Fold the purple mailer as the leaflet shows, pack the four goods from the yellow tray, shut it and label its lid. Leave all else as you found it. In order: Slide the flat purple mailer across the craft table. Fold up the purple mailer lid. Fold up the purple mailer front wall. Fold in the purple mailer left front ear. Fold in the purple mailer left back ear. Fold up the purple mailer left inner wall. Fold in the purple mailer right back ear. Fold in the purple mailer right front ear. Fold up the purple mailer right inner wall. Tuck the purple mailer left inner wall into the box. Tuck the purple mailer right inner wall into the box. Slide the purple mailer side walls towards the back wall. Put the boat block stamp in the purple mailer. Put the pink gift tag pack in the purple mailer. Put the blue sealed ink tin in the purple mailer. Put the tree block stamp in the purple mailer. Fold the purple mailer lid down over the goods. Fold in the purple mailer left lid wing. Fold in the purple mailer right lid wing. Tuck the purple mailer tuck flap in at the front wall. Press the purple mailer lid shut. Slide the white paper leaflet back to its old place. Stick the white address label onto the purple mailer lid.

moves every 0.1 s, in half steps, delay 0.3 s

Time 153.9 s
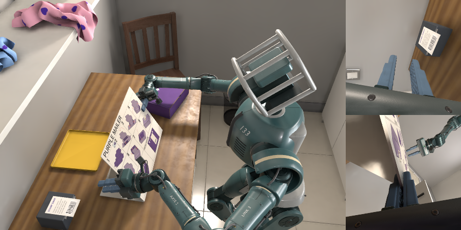C543 R458755535487501401587453488003e541754582 L431742418405530511530595496024e526715352

L443598505501500510500
L465562504
L488522500
hold
hold
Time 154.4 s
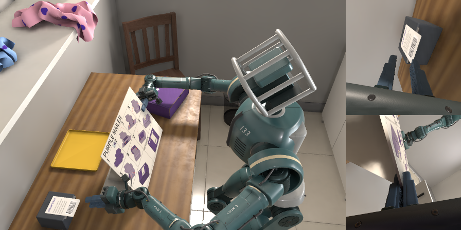C543 R458755535487501401587453488003e541754582 L415769420404527510527596497024e517731363

L480516501503500521500
L462532501505500539500e501582540
L459540503504502535500e494570550
L463518503
L465506504
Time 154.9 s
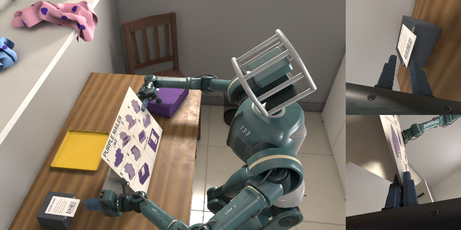C543 R458755535487501401587453488003e541754582 L411772421403521510520598498024e516736366

L465504504500500500488
L473504503
L488502500
hold
L500500500500500500488
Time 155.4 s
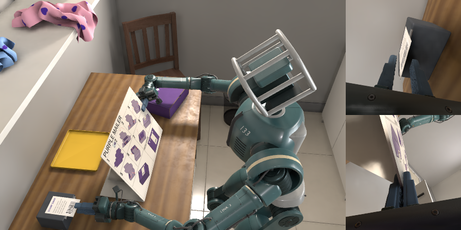C543 R458755535487501401587453488003e541754582 L401778422401505512505600499022e514746377

hold
hold
hold
hold
hold
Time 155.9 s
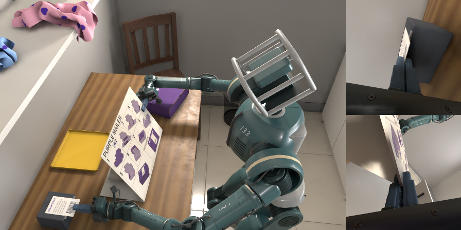C543 R458755535487501401587453488003e541754582 L400778422401505512505600499000e513746379

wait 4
L516488498500500500500
L533472496
L553456495
L555442493
L557434493e526458441
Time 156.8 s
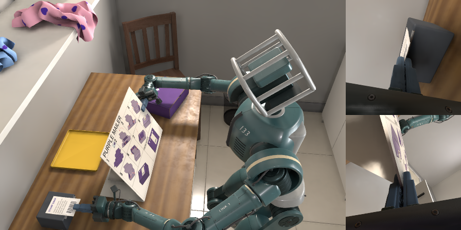C543 R458756535487501401587452488003e541754582 L401776422401505512505600499000e513746378

L562420492500500498500e528450441
L566408490e532444442
L566402490499500496500e533440446
L566398490e534440452
L566396490499500496500e538438455
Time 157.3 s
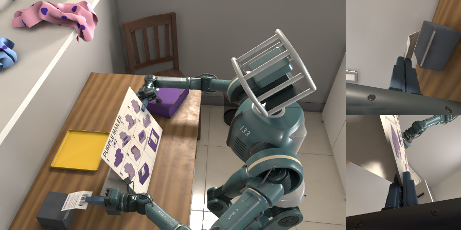C543 R458755535487501401587453488003e541754582 L417759420401506512506600500000e520737362

L568396491e539444461
L568398491501500496500e541448465
Re500502498 L566396490501500496500e542448469
L566396490501500496500e542452473
L568396491499500496500e541450479
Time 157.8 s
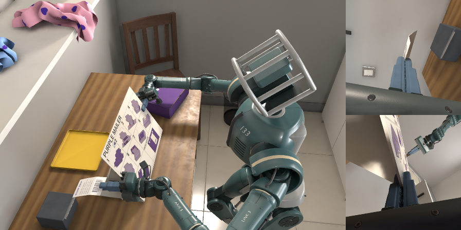C543 R458755535487501401587453488003e541754582 L435733417401510512510599499000e529722349

L564404492
L539440495500500498500
L512478500
hold
hold
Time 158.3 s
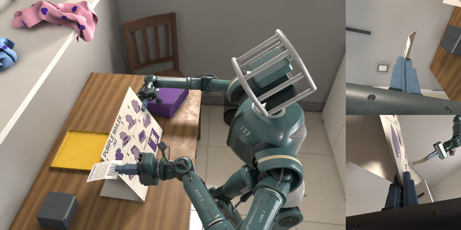C543 R458755535487501401587453488003e541754582 L452708414402513512513599498000e540709342

L500500500
hold
R498498486498498502500
R491498461498494502500
R486498434498492502500
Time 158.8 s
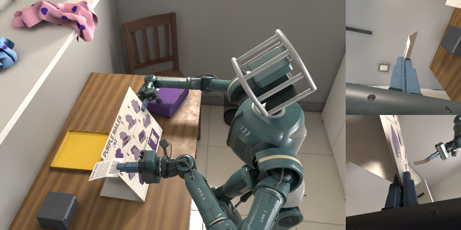C543 R458755535487501401587453488003e541754582 L452707414402514511514599498000e541708342

R483500415496490499500
R480500407496490501500
R478500404498488502500
R480500405498488502500
R480500405498490502500
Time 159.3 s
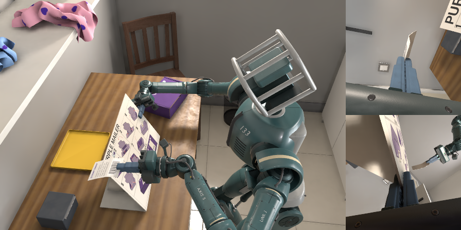C543 R455755521493501400588452494003e536756577 L452707414402514511514599498000e541708342

R481502413498492502500
R483502425498492502500
R489502448498494500500
R495502475500498502500
hold
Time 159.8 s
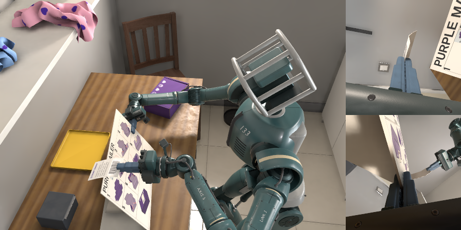C543 R450755497503500400588452503003e524758564 L452707414402514511514599498000e541708342

hold
hold
R500502502500502502510
R499500508500502502522
R497498522
R497496542500500500513e500486516
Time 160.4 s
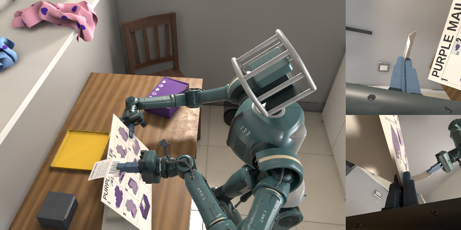C543 R449755492506500400588452505003e520758559 L452707414402514511514599498000e541708342

R495496568e499478522
R495494588e499476524
R493494598e495474520
R494494592e490472513
R497496556e493480505
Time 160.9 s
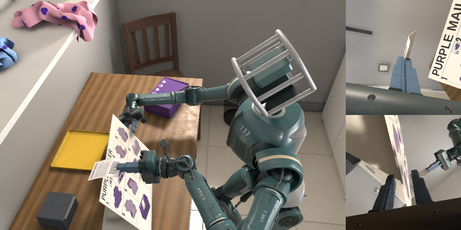C543 R448755500505500400588453504028e521756562 L452707414402514511514599498000e541708342

R500498518500500500503
hold
hold
hold
hold
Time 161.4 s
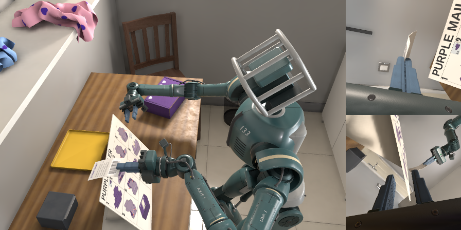C543 R447754518505500400588453504031e520750565 L452707414402514511514599498000e541708342

B500498499
B499494495
B498487490
B497480486
B496474482
B495470478
B495466475
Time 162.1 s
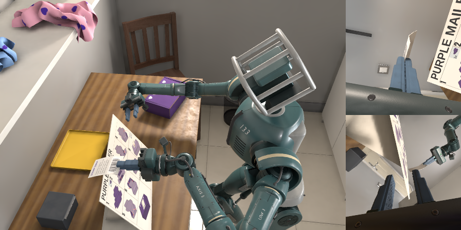C543 R448754522504500400588453503031e521751569 L452707418402514513514599498000e540708345

B495465475
B495465475
R500500500 B494467476
B495470477
B496474481
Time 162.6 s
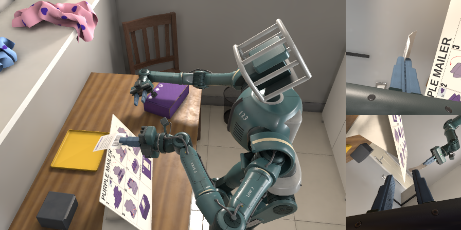C543 R456754550495500400588453496031e532751590 L451707446403514521514599497000e532708365

B497479485
B498485489
B499492494
B500496497
B501494495
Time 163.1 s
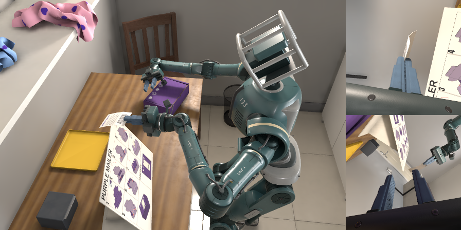C543 R465754575488500401587453489031e544751609 L452707472405514528513599496000e527708385

B502488490
B503480485
B503473480
B504469477
B504466474
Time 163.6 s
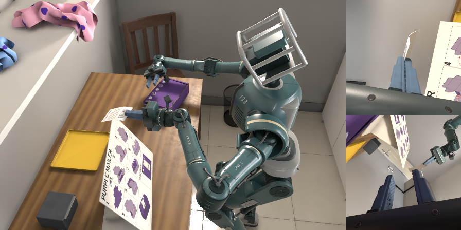C543 R467754582485500401587453487031e548751615 L452707479406514530513599496000e525708391

B505465473
B505465473
B504468475
B503471478
B503475481
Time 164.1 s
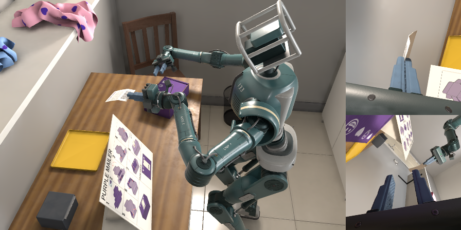C543 R476754610477500403586453480031e559751635 L452707508409514538513599495000e517708414

B503481485
B502488490
B501495496
hold
hold
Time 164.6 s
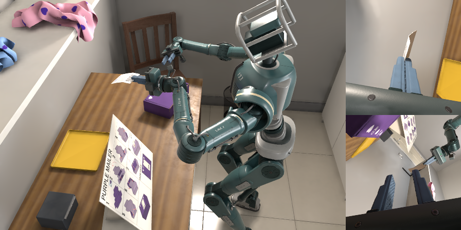C543 R485754634469500405584453473031e570751652 L454707535412514545512599493000e511708436

hold
hold
R508498500522488532495 L522506532
R514498499544474563492 L544512563500498502500
R516498500554468578500 L556514579
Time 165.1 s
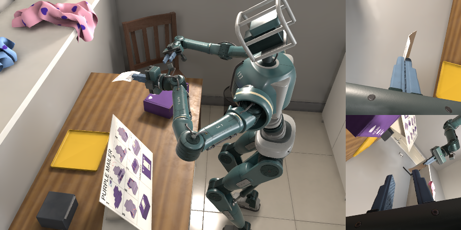C543 R486754636469500405584453473031e571751654 L454707536412514546512599494000e511708437

R516500500556468577496 L554514578500498502500
R517498502556468579500 L556514577500498502500e452486592
R514498505554468578497 L556516577500498502500e458486599
R512498505553466576500 L553516576501498504500e466490605
R511498503554464578497 L553520576
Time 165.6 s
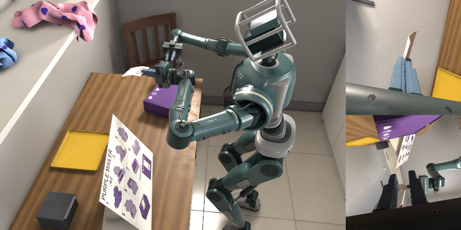C543 R489753636483523404598508484019e567744654 L464710551412513545511599494000e501707452

R511500502551460576500e528490522 L550528572502498501500
R508500500549456575497 L550540570
R508500498548450571500 L544552563500498502500
R507502494545444567500 L538562555
R506502490544438563500 L532572548500500502500
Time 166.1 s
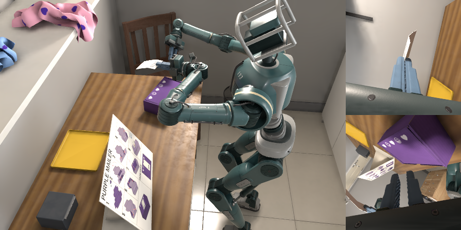C543 R493753636483556419567567532013e572741659 L479715570411510544509599495000e493705480

R507506488545432557497 L527578543
R507510486545426549500e498498499 L526580541500500502500e511544563
R506512484543422543500e487486497 L526582541e513544563
R506512482544420539500 L526580539500498500500e518550557
R506510482544418539495 L526582539500498500500e521552554
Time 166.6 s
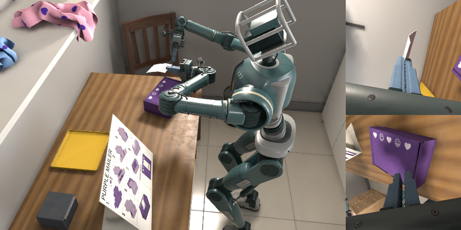C543 R495754635480576438494562578004e576740661 L489732585410509543508600496000e493715502

R504512483544420539500 L526582539e525552552
R501510485541424535500 L525574537500500502500e528548549
R500506490528452522500 L518548522
R501502496510482508500
R500502500500498502500
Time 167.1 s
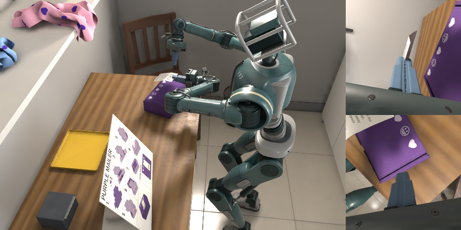C543 R496757630486591461423515562000e573738660 L496753595409507542507600497000e499728518

hold
R500500500
hold
hold
hold
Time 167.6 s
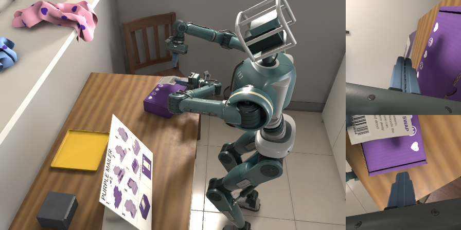C543 R496758629484594470411500545000e573737660 L498759598409507542506600497000e501732521

L498498499
hold
hold
hold
R472514461517500492500 L502524501500500498500
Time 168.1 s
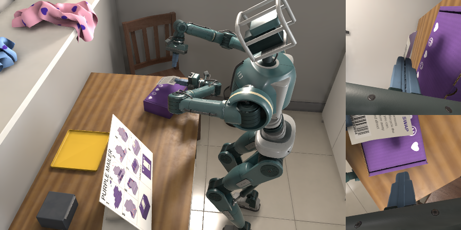C543 R496758629484594470411500545000e573737661 L498759598409507542506600497000e501732521

R443528425533498484500 L503548503499500494500
R428534406540498480500e385460417 L500558500495498487500
R432540416537500481500e398458410 L502550500491498482500
R450558436526500488500e432488424 L504544501487500472500
R468576454513500495500e464520447 L502540500484500467500
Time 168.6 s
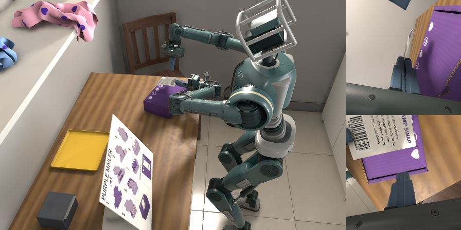C543 R490761622490598480411500545000e563736654 L498764598410509542508600496000e502735521

R485570479e490528476 L502524500489502478500
R494548493e500520492 L502508501496502491500
R500522500
hold
hold
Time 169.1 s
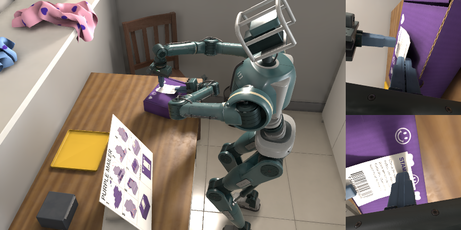C543 R479776607501600500410500545000e547734638 L498775598414532539529595486000e502738519

hold
L502494500500500500514
L507490496
R500512500 L531490484499500496500
L551496473496500491500
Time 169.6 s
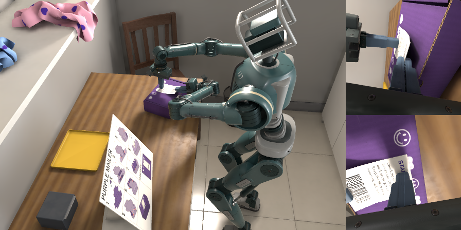C543 R479777607500600501411499545000e547735638 L498775598414533539529595485000e502738519

L558518469489500478500e504514501
L547540474484498467500e505520497
L518554489483498465500
R503512497 L493554504487500470500
R522512489 L485536506492500483500
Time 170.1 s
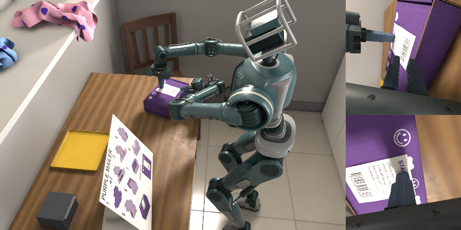C543 R479777607500600501411499545000e547735638 L508774593417541538536591482014e502740519

R542512479
R557514474
R559512471
R559512471
R559512471
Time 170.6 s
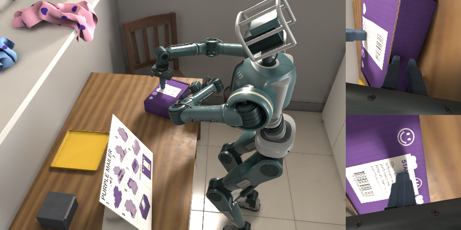C543 R482777605499600501411498545000e549736640 L509784592427560532554580473014e502744517

R561510471e519504520
R557510472e513490519
R539510482e510492514
hold
R510508498
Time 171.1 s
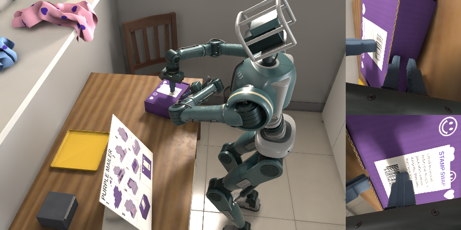C543 R495778599498600501411498545000e554739645 L510784592427560532554580473013e502744517

hold
R508504498 L498494499
R508478500e497484503 L505468486
R507448504499500496512e494456510 L509440471502500501508
R513432528e509442527 L504434456500506500500
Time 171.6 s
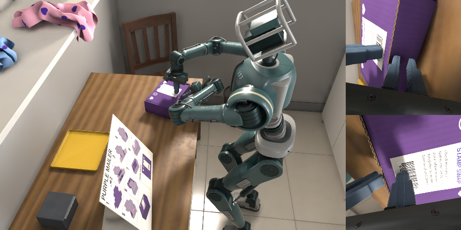C543 R499778597498600501411498545000e555738647 L510784592427560532554580473013e502744517

R524440550500500500525e531444544 L487442448500510500514
R532450564e548454552 L474450443500512500500
R533458568500500500537e551466547 L467456440500514500511
R535462570500500498500e554464545 L465456439500514500500
R533460570500500498540e555464540 L465456439500514500511
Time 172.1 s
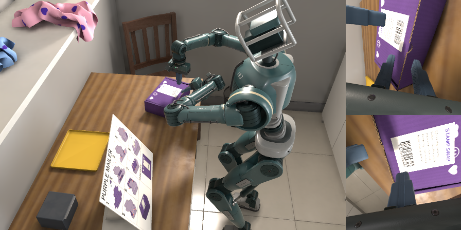C543 R503765604499600500411499545000e558728652 L509770582429560536553580471030e498738509

R533460570500500500534e556472536 L463456439500514502500
R533464566e553482530 L465460443500514500500
R521478542 L479474464500508500500
L493490487
R500500502
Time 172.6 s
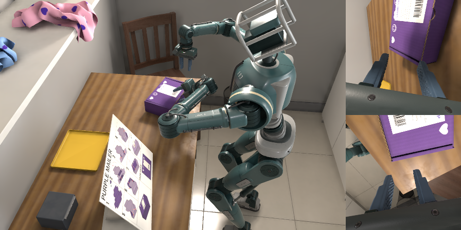C543 R513755622499600500411500545039e572719663 L499759566434560545548580465050e492728483

hold
hold
hold
hold
L498502500
hold
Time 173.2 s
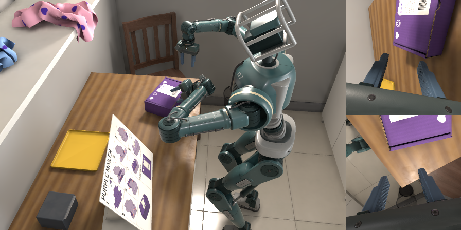C543 R515753625500600500411500545050e577718666 L498756563435560547547580463050e493725474

L500502500
hold
hold
hold
hold
hold
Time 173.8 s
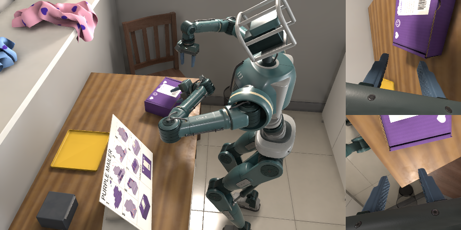C543 R515753625500600500411500545050e577718666 L497757563435560547547580463050e493725474

hold
hold
hold
hold
hold
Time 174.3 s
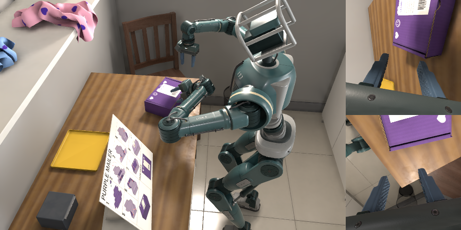C543 R515753625500600500411500545050e577718666 L497757563435560547547580463050e493725474

done
